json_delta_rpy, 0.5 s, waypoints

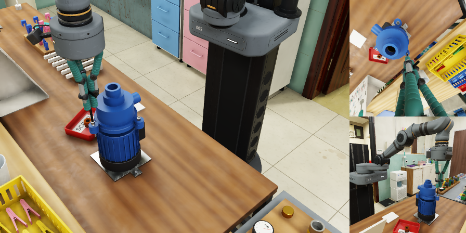R 678 67 223, 1 0 -100, 19 98 0, 4. Base. Camera 1048 639 732, -58 -50 -64, -66 75 1

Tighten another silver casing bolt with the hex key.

{"arm": {"position": {"x": -0.2, "y": 0.1, "z": 6.0}, "rotation": {"roll": -0.3, "pitch": 0.2, "yaw": 11.2}, "grip": 0.00}, "base": {"forward": 0.0, "left": -0.1, "turn_left": 0.0}}
